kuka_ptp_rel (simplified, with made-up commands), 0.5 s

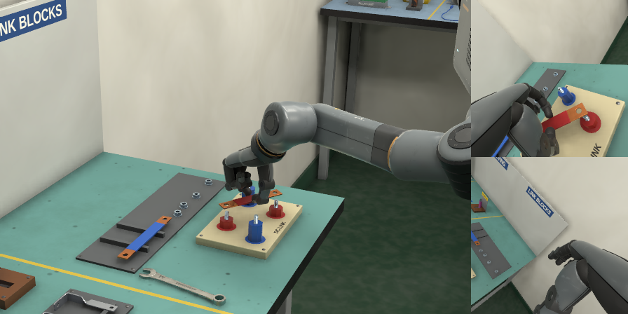R joints 74 71 -28 109 -103 103 -132, 494 -156 453, 0 0 -100, 100 0 0, 96, tips 17 -13 122, 29 106 124, 6 107 125, -18 107 121. L joints 26 63 -48 118 50 -47 15, 529 152 61, 1 -1 -100, -73 68 -2, 7, tips 17 -29 108, 25 -60 109, 6 -45 63, -13 -42 57. Torso joints 722. Camera 445 1500 719, 8 -92 -39, -100 -9 2

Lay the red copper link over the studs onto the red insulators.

R: PTP_REL {A1 0.01, A2 0.02, A3 0.02, A4 0.06, A5 0.03, A6 0.03, A7 0.04}
L: PTP_REL {A1 0.16, A2 0.33, A3 -0.34, A4 0.05, A5 1.35, A6 0.63, A7 -2.24}
L: GRIP(0.0)
